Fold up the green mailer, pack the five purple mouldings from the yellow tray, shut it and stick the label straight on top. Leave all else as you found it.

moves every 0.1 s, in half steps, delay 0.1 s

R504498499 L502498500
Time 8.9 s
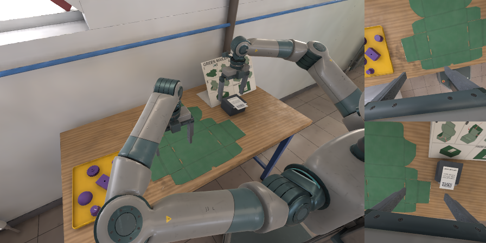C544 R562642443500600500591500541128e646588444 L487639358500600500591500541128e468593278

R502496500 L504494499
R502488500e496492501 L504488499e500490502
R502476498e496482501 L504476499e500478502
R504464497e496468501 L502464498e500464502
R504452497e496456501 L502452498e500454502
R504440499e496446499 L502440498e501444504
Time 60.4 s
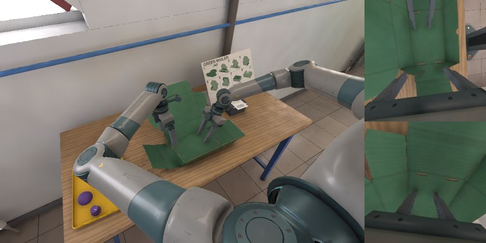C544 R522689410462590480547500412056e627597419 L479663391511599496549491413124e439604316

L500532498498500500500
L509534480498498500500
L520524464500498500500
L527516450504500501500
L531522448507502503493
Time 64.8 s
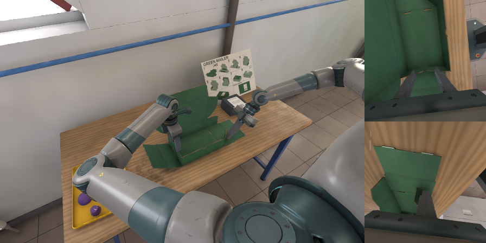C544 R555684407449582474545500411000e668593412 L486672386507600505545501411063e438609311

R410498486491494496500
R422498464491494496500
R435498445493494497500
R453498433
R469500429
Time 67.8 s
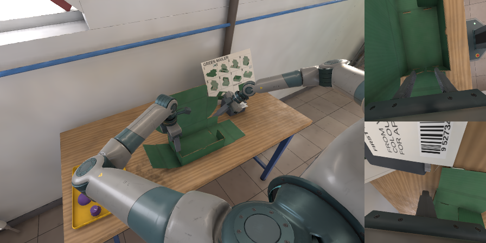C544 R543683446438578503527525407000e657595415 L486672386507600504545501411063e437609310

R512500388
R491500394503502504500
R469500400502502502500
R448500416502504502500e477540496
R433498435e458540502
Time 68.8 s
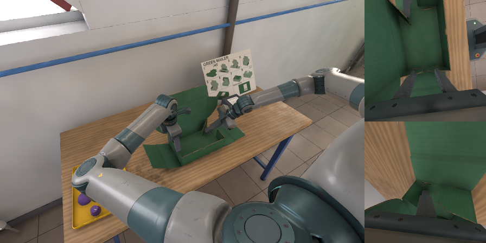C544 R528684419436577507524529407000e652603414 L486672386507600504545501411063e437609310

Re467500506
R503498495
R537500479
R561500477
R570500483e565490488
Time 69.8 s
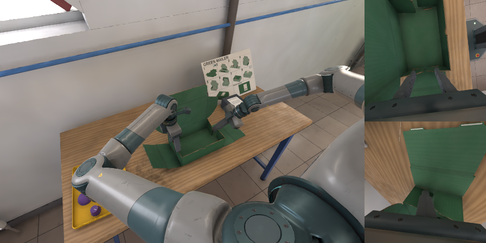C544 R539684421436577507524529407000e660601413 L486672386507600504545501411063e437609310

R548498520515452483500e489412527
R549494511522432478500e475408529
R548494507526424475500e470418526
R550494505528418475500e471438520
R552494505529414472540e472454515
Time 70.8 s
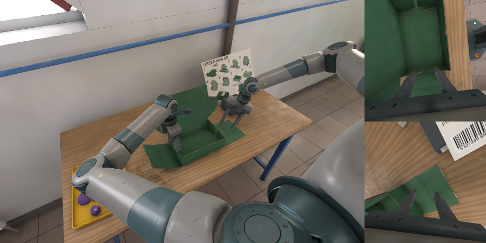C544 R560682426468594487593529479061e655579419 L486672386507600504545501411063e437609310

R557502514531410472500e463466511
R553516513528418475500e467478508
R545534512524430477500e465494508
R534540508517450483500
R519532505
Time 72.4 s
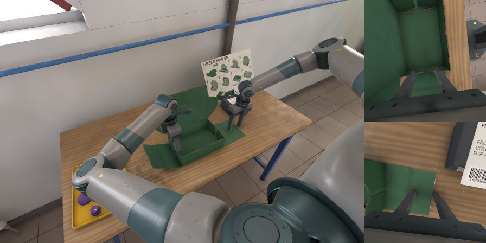C544 R572690429494600497589507544061e646576421 L486672386507600504545501411063e437610310

R486502492
R486502492
R489502494
R491502494
R491496496497500505500
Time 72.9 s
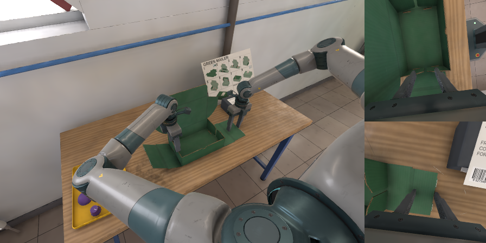C544 R571690429495600498589506544061e644576421 L486672386507600504545501411063e437610310

R493488495496500509500
R493476495493500516500
R491464496491500520500
R486452492490500522500
R480442489488500525500
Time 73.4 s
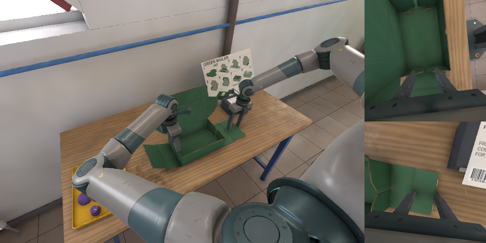C544 R570687428489599495589512544062e649576421 L486672386506600504545501411062e437610310

R468436483488500523500
R462436481489500520500
R466452482493500516500
hold
hold
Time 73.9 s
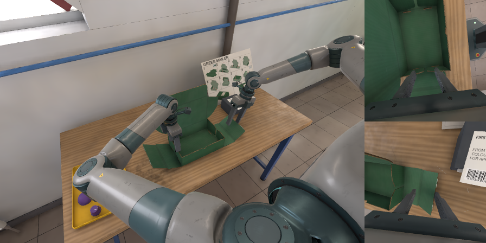C544 R567676427477597489587526543063e656573419 L486672386506600504545501411063e437610310

hold
hold
hold
R511504504496500509500
R533508516494500513500e546512485
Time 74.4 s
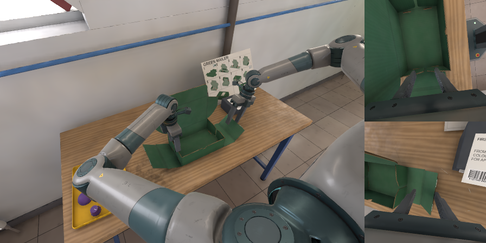C544 R566675426475596488586527543062e657573419 L486672386506600504545501411063e437610310

R553520525492500514500
R563526531494500511460
R565532533496500509460
R563538531497500507461 L498530490
R547554522
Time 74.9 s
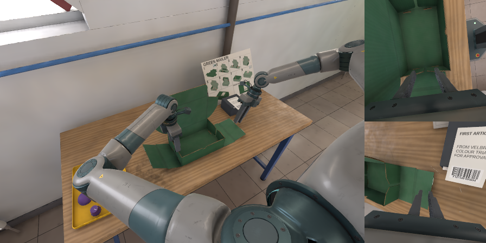C544 R576679431468593484584536542008e667576415 L486672386507600504545501411062e437611310

R527566511498500502494
R498554498499500504500
R478532490498500509500
R471506485493500516500
R473490487488500525500
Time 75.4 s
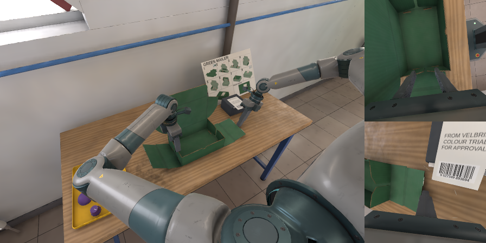C544 R579689433464592483582540541000e669583414 L486672386507600504545501411063e437611310

R471464485484500533500e527522483
R464440482483500538500
R455420476482500536500
R451412475485500529500
R448416473
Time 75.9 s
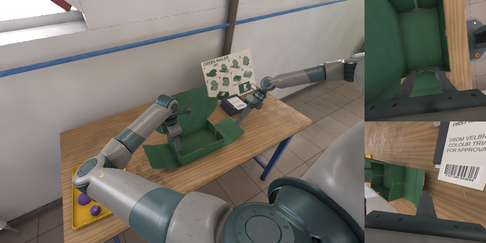C544 R574680430446580474572560536000e675586410 L486672386507600504545501411063e437610310

R448424473494500511510 L498530490
R439442468497500507500
R430460464497500507531e472490515
R422476462497500507500
R424488463
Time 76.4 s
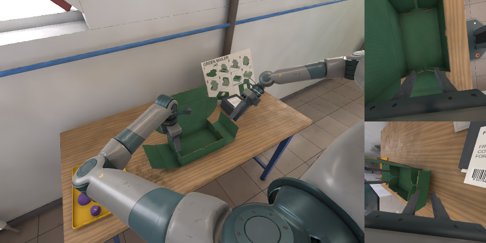C544 R564668425441575471567566533040e675584411 L486672386507600504545501411063e437610310

R444494472499500504500
R468498483498498502500
hold
hold
R495500497500500500500
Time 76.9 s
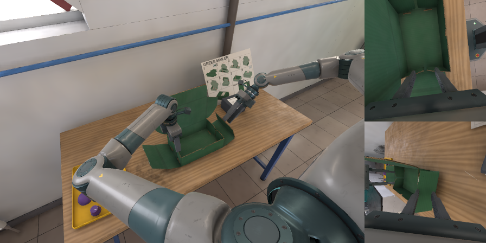C544 R555667421439573470566568533040e670585413 L486672386507600504545501411063e437610310

hold
hold
hold
R475500488498500502500
R451500476498500502505
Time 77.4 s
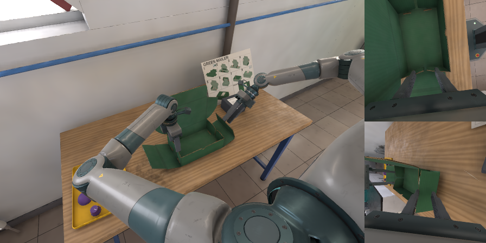C544 R555667421439573470566568533040e670585413 L486672386507600504545501411063e437610310

R437500469498500502500
R435498467e449498520
R440504470
R444512474
R453518476503500493500
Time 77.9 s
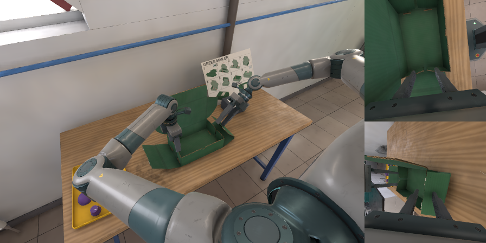C544 R545667416438573470565569532046e663585416 L486672386507600504545501411064e437610310

R460520479508500486496
R468522483514500475500
R470528483516498467492
R477530484519498460500e389430527
R483532487518498456495
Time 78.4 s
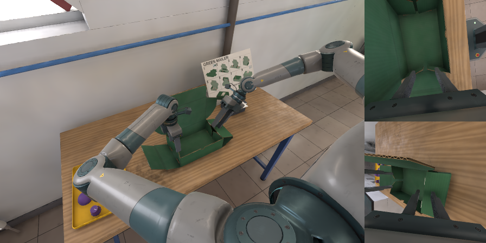C544 R539669413449583476574556537037e651578420 L486672386506600504545501411065e437610310

R488536490520500456500
R488542490520500456500
R488552490519500460500 L499528492498500500500
R486566488517500462500e380502498
R484580489516500465500e379528494
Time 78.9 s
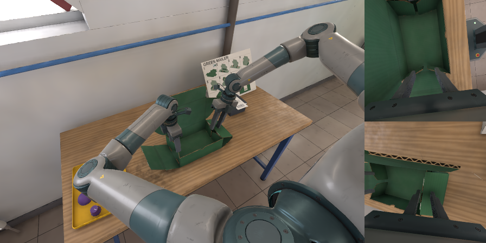C544 R539671413478597490587524543034e627563422 L486672386506600504545501411065e437611311

R484598489515500469506
R494504503500500500500e500500500 L494504503500500500500
R499500504495500507500e521502502
R499498504
hold
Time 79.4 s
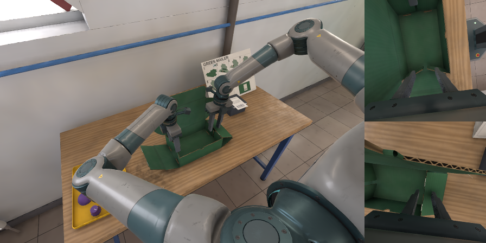C544 R538673414493600496590508544041e614559421 L485672386506600504545501411066e438610311

R499498496499500506494 L501504496500500500497
hold
L503504495
hold
hold
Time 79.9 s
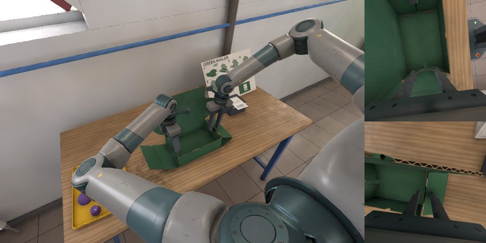C544 R537672414490599496589511544035e616559422 L485672386506600504545501411063e437610310

R506482497498498509506 L501506496500500500503
R512464498495496515510 L499508494
R519442503490496522500 L497510492
R525432505485498529510 L497512492
R533428512482498534500 L494512491
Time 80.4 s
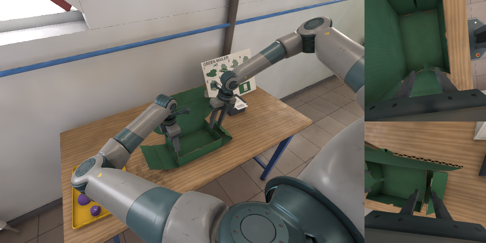C544 R539667414482598492587519545055e623558422 L484672386506600504545501411065e437610310

R542430519481500538511 L494514491
R560446530481500538500 L492516489
R576466537481500540506 L492518489
R593502544479500540500e656578461 L492520489
R601532551479500540500 L492520489
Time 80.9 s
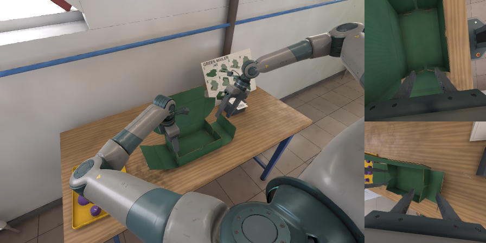C544 R550656419459589480579546541072e652563420 L483672386506600505545501411064e436610309

R594560548481500538500
R581572542484500533500
R554556527488500525500
hold
R507512503499500506500
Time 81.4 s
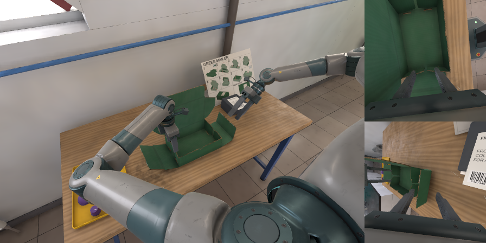C544 R566666427440574469566567534072e675581411 L483672385506600505545501411063e436610308

R500504500
R498500498
hold
hold
hold
hold
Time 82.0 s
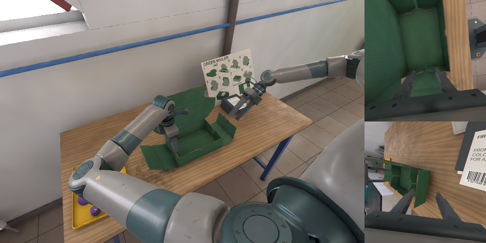C544 R567667428439573470565568534072e676583410 L483672385506600505545501411063e436610308

R499498496
hold
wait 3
R498544500506500487460 L496522491
R496586501509500474460e442502527 L496524491
R478608490515500463460
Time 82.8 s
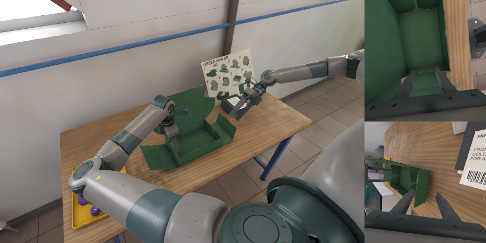C544 R567668427439574470565568534062e676583411 L483672385506600505545501411063e436610308

R458598481519500460468 L494526489
R449576477519500462500 L494528489
R453556478519500468500 L494528487
R464536482512500477500
R471518485506500489500
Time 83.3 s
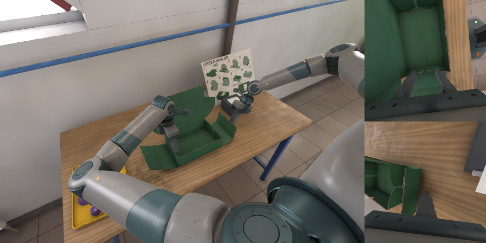C544 R560686425459589479579546540000e656580418 L482672385507600505545502411063e436610308

R477504488500500500500
R479494488496500509500
R482482489491500520500
R477470488487500527500
R471460485485500531500
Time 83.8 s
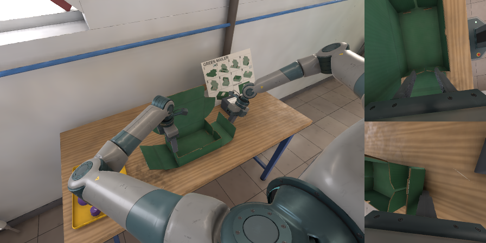C544 R556688422460589479580545540000e652581419 L482672385507600505545501411063e436610308

R464454482485500529500
R455450478488500525500e515518493
R449452475491500518500
R451462475494500513500
R455474476496500509516
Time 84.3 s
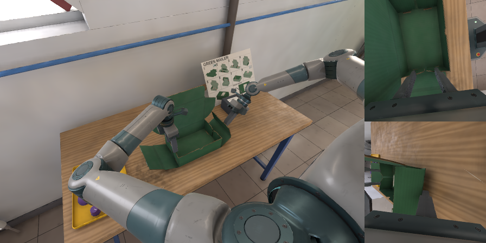C544 R550680419445579472570562535000e658586417 L482672385506600505545501411062e436610308

R461480479 L498528490
R466482482499500504522
R473476485
R479470488500500500507
R480470489
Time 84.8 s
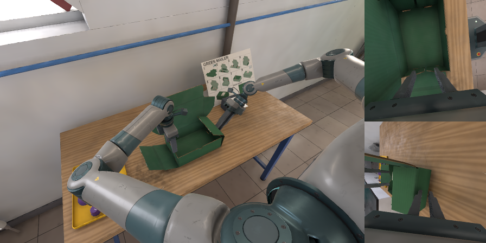C544 R543675416442576470568565534022e656585418 L482672385506600505545502411062e435610308

R477474488500500500514
R471484485500500500500
R466492482500500498500
R468500483
hold
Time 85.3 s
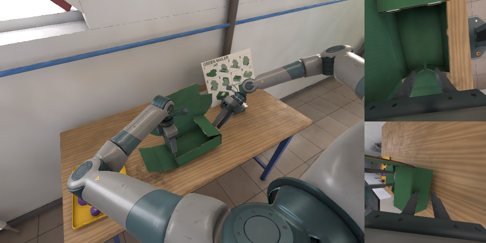C544 R540670414442576471568565534039e654582419 L481672385505600505545502411064e435609308

R477506486
hold
hold
hold
R488508492500498500500e486504503
R493514495e486504503
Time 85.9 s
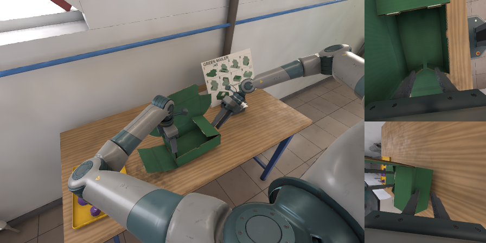C544 R539670414442576471568565534039e652582419 L481672384505600504545501411065e435609308

R498522498e494514499
R502530500e494520499
R504534501
R509538502
R509534502
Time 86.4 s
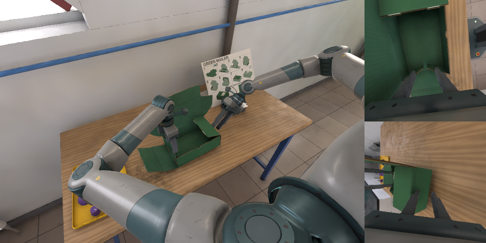C544 R540674415442576470568565535040e652583419 L482672385506600504545501411065e436609308

R511528504502498498491
R520518509
R529510513502500498480
R538506519501500496500
R540510521503500493494
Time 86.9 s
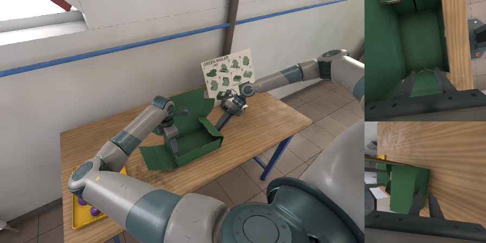C544 R543679416443577470568564535020e654587418 L482672385507600505545501411063e436610308

R538516519504500491500
R538520517
R542514521
R549502525500500500500
R552476527497500505500
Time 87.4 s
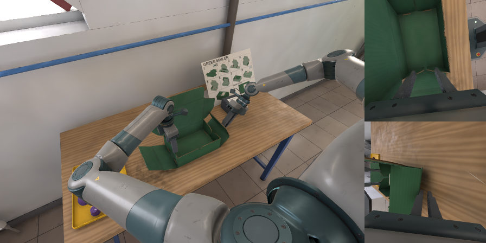C544 R551681420446579472571561537014e658586417 L482672385507600505545501411063e436610308

R549454524496500509540e554492482
R536446518496500509540
R522450510495500507532
R509466504497500505500
hold
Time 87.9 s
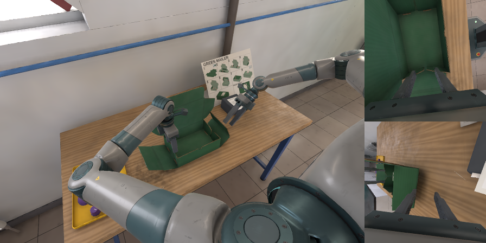C544 R560675425443576470568565535060e668585414 L482672385506600505545501411063e436610308

hold
hold
hold
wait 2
R473500487 L496526491498500500504
R449500475498500502500 L494526489
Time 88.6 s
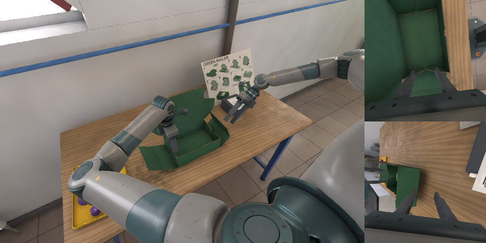C544 R560672425442575470567566534060e669585413 L482672385506600505545501411063e436610308

R433502466
R433504466e452506517 L492526487
R444508470e458506514 L492528487
R453510474e458504514 L492528487
R461510479
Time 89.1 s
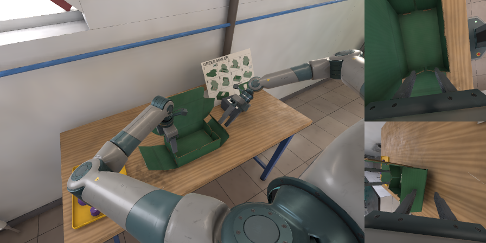C544 R550673420441574469566567534060e662586416 L482672385507600505545502411063e435610307

R464508480500498500495
R462500481
R460492479500498500496
R457486477502500500500
R457482477502500500496
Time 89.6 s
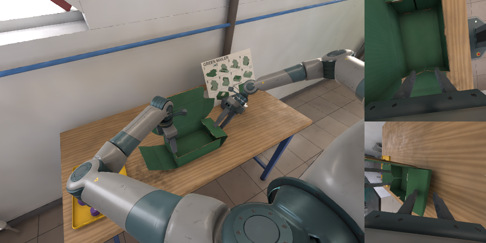C544 R543674416441574469566567534052e656586418 L481672384507600505545501411063e435610307

R460484479503500495500
R464490482503500493496
R471496485504500489500
R475498488506500489500e454468513
R484502491e465476508
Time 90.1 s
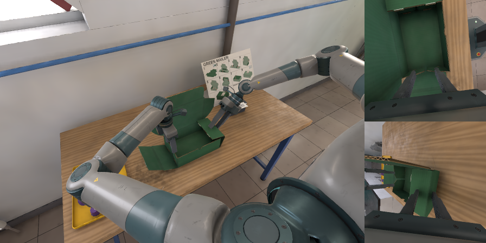C544 R536671413443576470568565535044e649582420 L481672384507600505545502411063e435610307

Re477482506
hold
hold
hold
hold
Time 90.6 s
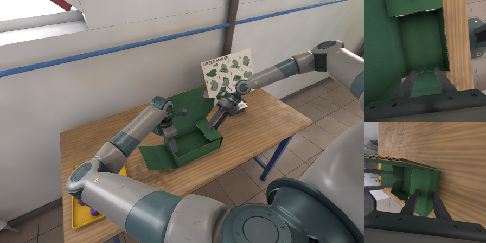C544 R534672412445579472570561536044e645578421 L481672384506600505545502411063e435610307

R495500497503500493500
R493502497504500489497
R491504496507500482500
R493506497511500480495 L500528490
R495508497515500473500
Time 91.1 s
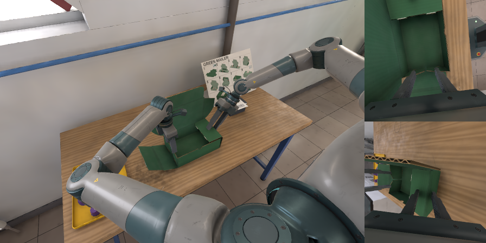C544 R533672411450583474573556538039e642575422 L481672384506600505545502411063e435610307

R498510498518500466493
R498514498521500460500e399446502
R498520498523498457500e396468499
R498530498523500457497e393492495
R495542497521500458503e397514493
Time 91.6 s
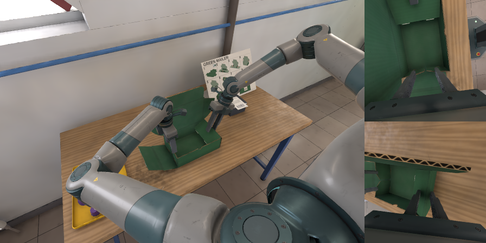C544 R533674411471595485584533544030e625564423 L481672384506600505545501411064e435609307

R493552497521500460500
R491558496520500464505
R493560497517500470500
R498558498512500477500e430540484
R507544503507500484500e466544492
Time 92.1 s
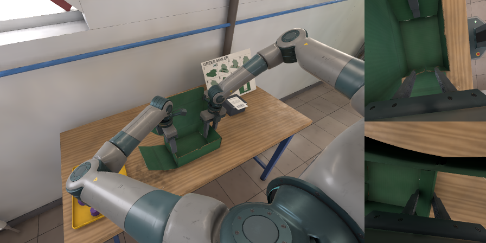C544 R532684411495600497589505546040e605567420 L481672384507600505545501411064e435609307

R513528506504500491487e496540499
R518510509
R520502509502500500481
R516496507
R511494504500500500500
